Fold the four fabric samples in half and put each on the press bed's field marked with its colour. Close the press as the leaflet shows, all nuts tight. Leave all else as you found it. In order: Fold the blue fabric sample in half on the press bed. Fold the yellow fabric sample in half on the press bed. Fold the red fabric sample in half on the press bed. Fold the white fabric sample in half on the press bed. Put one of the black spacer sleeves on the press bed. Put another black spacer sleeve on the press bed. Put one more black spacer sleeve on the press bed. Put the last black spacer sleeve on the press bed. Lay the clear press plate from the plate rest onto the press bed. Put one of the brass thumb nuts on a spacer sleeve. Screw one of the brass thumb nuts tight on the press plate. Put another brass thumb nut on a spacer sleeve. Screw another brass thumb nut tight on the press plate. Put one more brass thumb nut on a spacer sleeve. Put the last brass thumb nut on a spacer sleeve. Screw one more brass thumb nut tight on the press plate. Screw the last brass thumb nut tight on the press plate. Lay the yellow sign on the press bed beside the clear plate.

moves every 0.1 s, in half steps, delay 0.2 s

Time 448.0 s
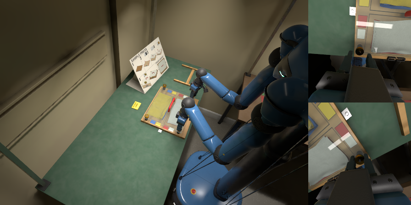C549 R595759496500600500582500557027e654711443 L561751417501600499549500587043e601711352

R500500500500578500500
R500500500501578502500
R500500500501578502500
R500500500500576500500
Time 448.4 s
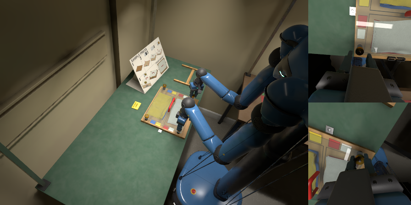C549 R595759496500600500600500501027e654711443 L561751417501600499549500587043e601711352

R500500500500576500500
R500500500501578502500
R500500500501578502500
R500500500501578502500
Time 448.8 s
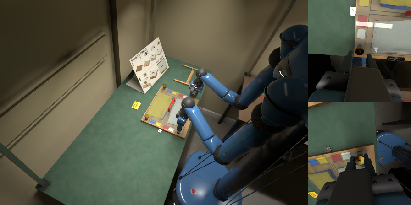C549 R595759496500600501579500439027e654711443 L561751417501600499549500587043e601711352

R500500500501578502500
R500500500501578502500
R500500500501578502500
R500500500500576500500
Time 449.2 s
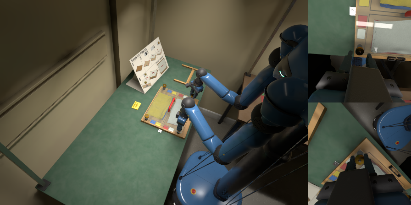C549 R595759496500600501538501407027e654711443 L561751417501600499549500587043e601711352

R500500500500568500500
R500500500501538502500
hold
R500500500500502500500
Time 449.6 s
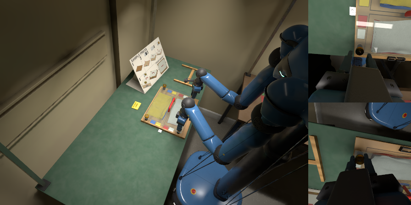C549 R595759496500600501486501401027e654711443 L561751417501600499549500587043e601711352

hold
hold
R500500500500500500515
hold
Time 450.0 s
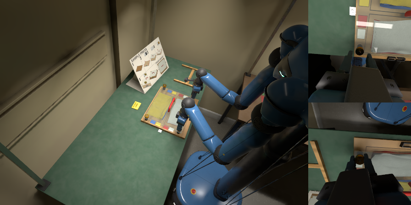C549 R595760496500600501484501401027e654711443 L561751417501600499549500587043e601711352

hold
hold
hold
hold
hold
